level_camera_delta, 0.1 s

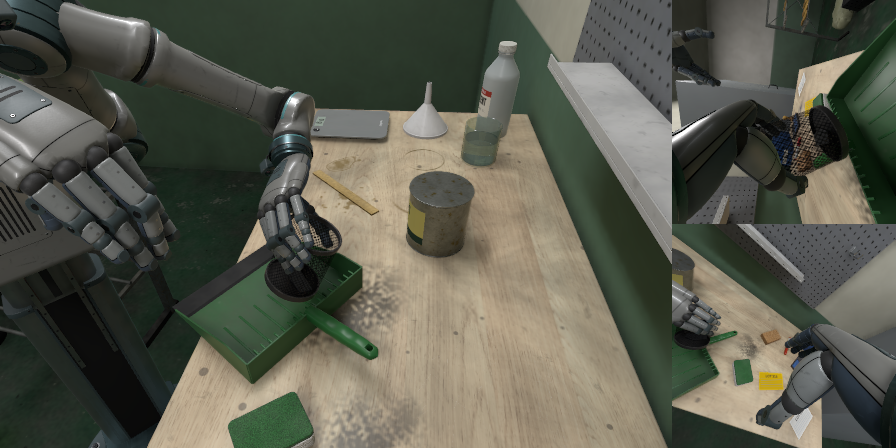R -201 218 277, 0 100 0, 96 0 -28, 93, tips 15 -10 122, 21 103 119, 4 105 123, -13 105 119, -28 101 98. L -56 405 444, 48 71 -51, 50 26 83, 73, tips 16 -2 123, 21 -90 122, 4 -89 123, -12 -86 119, -28 -85 106. Camera 1461, -3 63 78, 100 4 0

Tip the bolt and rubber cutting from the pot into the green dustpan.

R500500499 L446503512501504519485t500477498i499519500m500499500r500502500l500500500
